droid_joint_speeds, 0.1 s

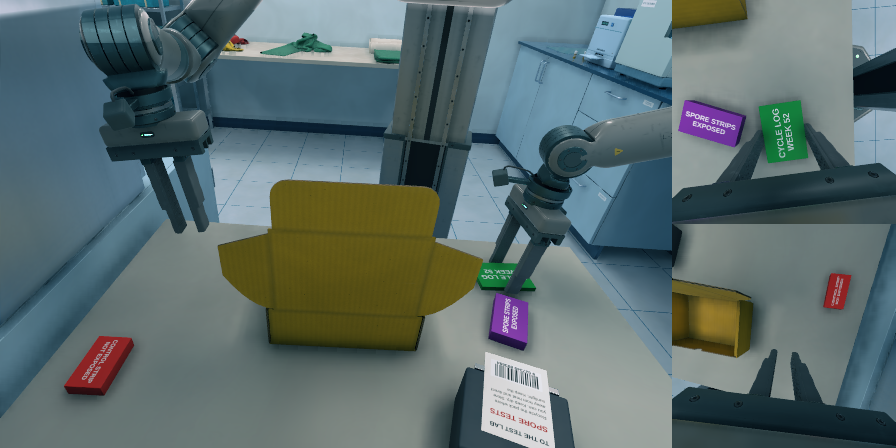R joints 27 37 -29 98 53 -102 15, 553 -306 161, -4 13 -99, 26 -95 -14, 26. L joints 41 49 -104 120 30 -63 16, 306 213 15, 3 -10 -99, -95 -31 0, 74. Torso joints 945. Base. Camera 954 46 488, -80 -23 -55, -30 95 4

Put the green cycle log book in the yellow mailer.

[0.00, 0.00, 0.00, -0.01, 0.00, 0.00, 0.00, 0.80, 0.01, 0.01, 0.00, -0.01, 0.01, 0.01, -0.01, 0.46, 0.000, 0.000, 0.000, 0.00]
